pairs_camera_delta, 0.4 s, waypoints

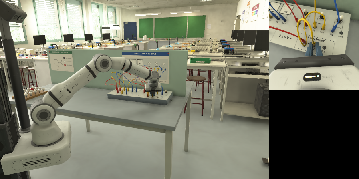R 138 38 1448, 5 54 84, 100 -2 -5, 10. Base. Camera 525, -3 -96 -29

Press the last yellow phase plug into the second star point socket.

position x=+0 y=+13 z=+4 rotation rx=-0.7 ry=+0.0 rz=+0.2 grip=-10 | base forward=+0 left=+0 turn_left=+0.0
